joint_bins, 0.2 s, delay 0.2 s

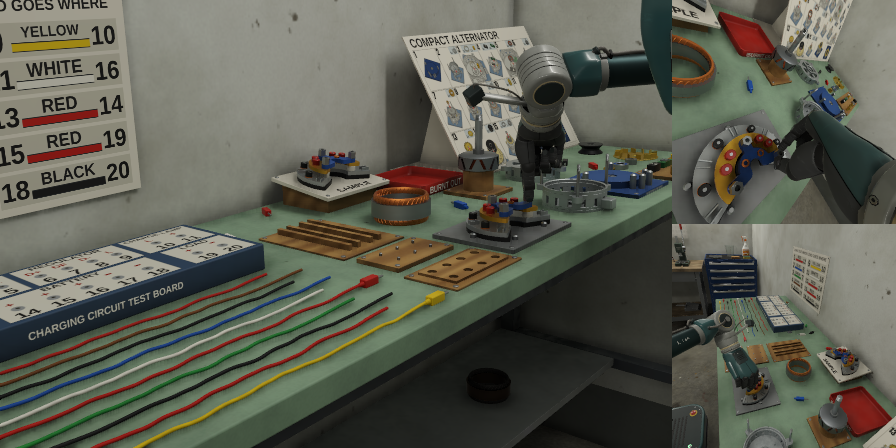R joints 32 64 -49 116 28 -96 102, 465 -342 58, 0 0 -100, 51 -86 0, 2, tips 14 35 125, 16 59 125, 7 45 63, -10 43 56, -22 42 51. Torso joints 765. Base. Camera -178 815 368, 66 -71 -27, -74 -67 -4

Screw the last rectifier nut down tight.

120 154 127 134 137 188 78 19 128 126 128 128 131 128 128 128 128 128 128 128 128 128 128 128 128 128 128
